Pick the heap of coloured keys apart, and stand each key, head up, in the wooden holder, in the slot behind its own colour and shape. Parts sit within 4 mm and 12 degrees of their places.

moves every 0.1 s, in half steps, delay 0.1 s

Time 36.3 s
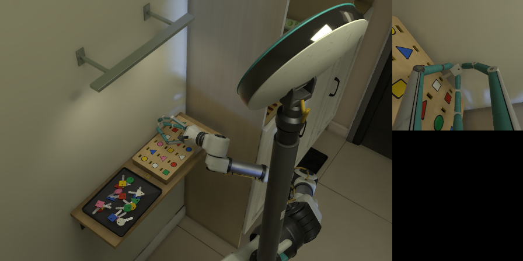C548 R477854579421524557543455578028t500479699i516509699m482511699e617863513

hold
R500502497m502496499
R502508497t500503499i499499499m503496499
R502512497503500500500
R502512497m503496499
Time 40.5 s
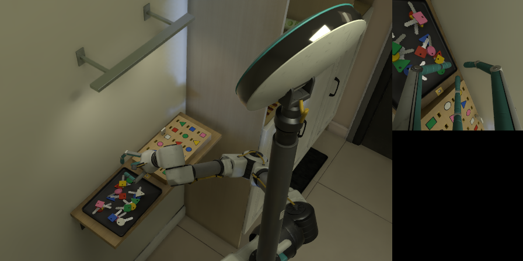C548 R446856522440572535507461592038t500474700i522512699m478513699e565848522

R414514395486490472500
R413516399484488471500
R414522405480486466500
R421526415477484463500
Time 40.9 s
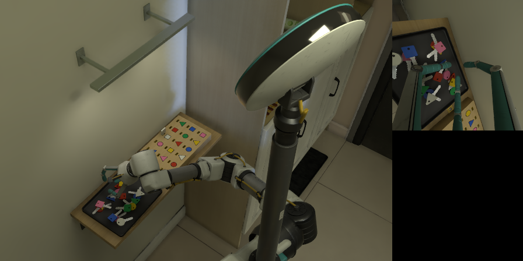C548 R432859504451583526496468595038t500474700i522512699m478513699e543842514

R447526441481488471500e424462452
R472522467489494482500
R494516488
R501508496498498499500
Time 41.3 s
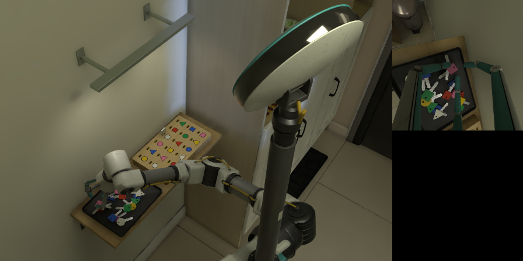C548 R422865492465593513485481597038t500474700i522512699m478513699e528836505

hold
hold
hold
hold
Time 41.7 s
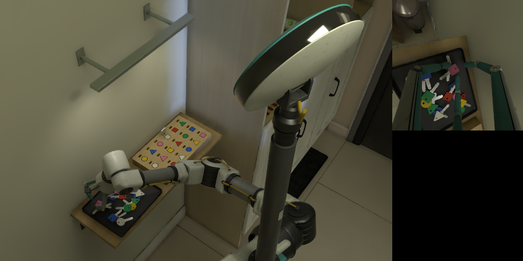C548 R422866492466593512484482597038t500474700i522512699m478513699e528836504

hold
R500504497498500499500
R500510497498498496500
R500516497
R500518497
R500514497
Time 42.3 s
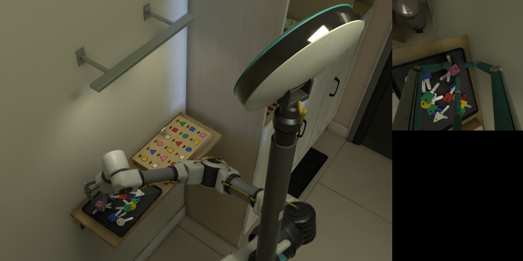C548 R422868492467594511483483597038t500474700i522512699m478513699e528836504

R501510498t500503500i498499500m502498500
Rt500509500i493496500m507496500
R502502497t500502500i499499500m502499500
Rt500501499i499499499m502499499
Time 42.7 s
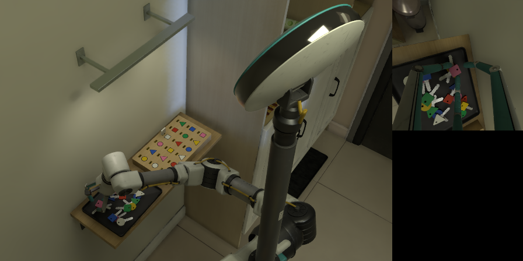C548 R423870492467594511483483597032t500478700i519511699m480512700e529838504

Ri501500500m501498499
R501496496t500503499i497499500m503497499
R501492496t500503500
R500484497
